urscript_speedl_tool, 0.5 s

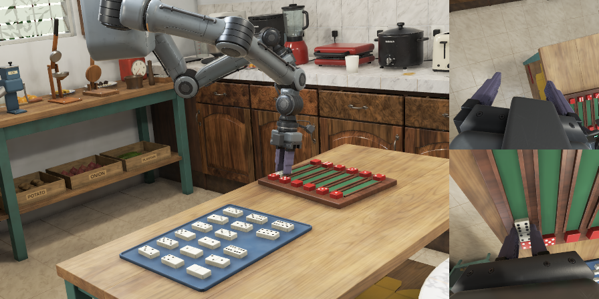R 141 573 1783, -16 98 -13, 62 0 -79, 26. L 235 377 2199, 41 91 8, 34 -7 -94, 94. Base. Camera 1434, -2 27 96, 100 8 0

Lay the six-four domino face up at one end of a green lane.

speedl(in_tool([0.000, 0.001, 0.000, 0.00, 0.00, 0.00]), a=5) # right
rq_move(144) # right
speedl(in_tool([0.000, 0.000, 0.000, 0.00, 0.00, 0.00]), a=5) # left
rq_move(0) # left
set_base([0.000, 0.000, 0.000])
